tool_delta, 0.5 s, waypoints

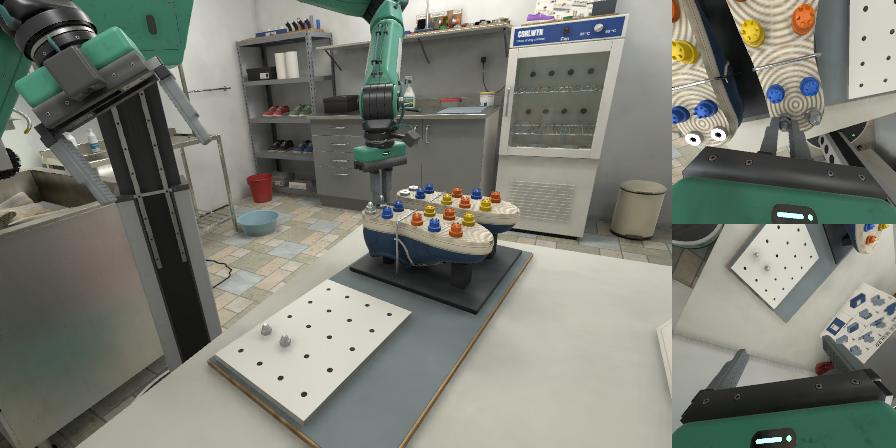R -204 74 384, 46 88 -10, 86 -42 30, 110. L 86 267 790, 0 100 0, -89 0 -46, 16. Base. Camera 439, -3 38 92, 100 7 0

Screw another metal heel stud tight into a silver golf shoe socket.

R501500501 L501500499500500500516 B500500500
